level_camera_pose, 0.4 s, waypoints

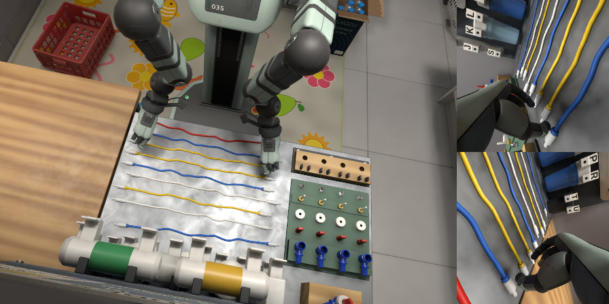R -179 930 436, -38 92 -1, -16 -8 -98, 14, tips 13 19 104, 14 55 92, 5 36 62, -8 34 56. L 225 932 363, 37 92 -14, 17 8 98, 15, tips 13 -19 104, 15 -56 92, 5 -36 62, -8 -34 55. Base. Camera 956, 9 91 40, 100 -10 0
R455733359462592499484492402014t500500500i500500500m500500500r500500500 L556733341537592486517508598015t500500500i500500500m500500500r500500500 B500500500

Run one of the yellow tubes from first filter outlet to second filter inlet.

R456735361462592499484492402015i499500500r500500499 L557735344537592486517508598015i499500500r499500500 B499500500
